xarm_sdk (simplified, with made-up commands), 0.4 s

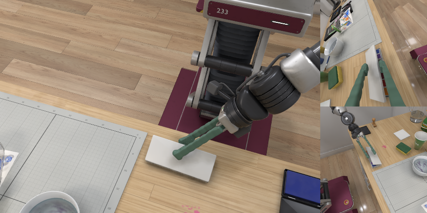R 566 -46 51, 27 -60 -75, -93 3 -36, 34. Camera 957 26 729, -58 -19 -79, -32 95 0
arm.set_servo_cartesian([565.6, -46.2, 50.9, -154.6, -33.5, -106.3])
arm.set_gripper_position(304)

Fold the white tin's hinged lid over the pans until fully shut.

arm.set_servo_cartesian([555.4, -45.7, 35.1, -160.8, -34.6, -102.7])
